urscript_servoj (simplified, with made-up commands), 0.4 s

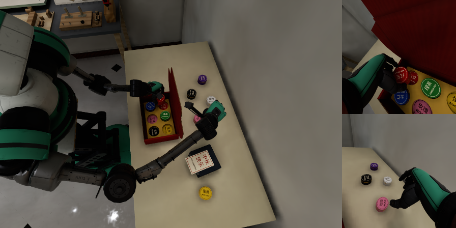R joints 76 25 -57 58 87 -50 -10, 701 -73 170, 2 38 -92, 83 50 23, 45, tips 15 6 125, 15 88 126, 7 43 74, -10 40 66, -21 39 59. L joints 29 2 -35 111 -25 -115 76, 488 84 96, 12 -10 -99, -61 -79 0, 33, tips 15 -14 124, 15 -79 125, 6 -45 63, -10 -42 56, -22 -42 51. Torso joints 239. Base. Camera 455 -387 854, 9 43 -90, 98 -19 1
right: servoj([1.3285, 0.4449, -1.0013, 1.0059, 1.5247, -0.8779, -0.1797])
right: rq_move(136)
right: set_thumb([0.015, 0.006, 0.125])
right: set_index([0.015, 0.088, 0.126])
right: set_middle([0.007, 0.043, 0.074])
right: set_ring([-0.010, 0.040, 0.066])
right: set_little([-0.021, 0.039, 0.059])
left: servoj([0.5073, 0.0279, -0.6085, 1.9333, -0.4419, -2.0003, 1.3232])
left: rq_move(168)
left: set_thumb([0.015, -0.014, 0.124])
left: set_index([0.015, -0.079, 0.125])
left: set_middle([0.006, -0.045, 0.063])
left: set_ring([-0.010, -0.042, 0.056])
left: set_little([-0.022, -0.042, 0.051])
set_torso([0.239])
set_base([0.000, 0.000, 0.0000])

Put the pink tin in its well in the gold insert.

right: servoj([1.2619, 0.3279, -1.0187, 0.7981, 1.5330, -0.9121, -0.0722])
right: set_middle([0.007, 0.044, 0.073])
left: servoj([0.5082, 0.0277, -0.6086, 1.9354, -0.4421, -2.0030, 1.3220])
left: rq_move(209)
left: set_thumb([0.015, -0.030, 0.122])
left: set_index([0.016, -0.064, 0.124])
left: set_ring([-0.011, -0.043, 0.056])
set_base([0.000, 0.000, -0.0001])
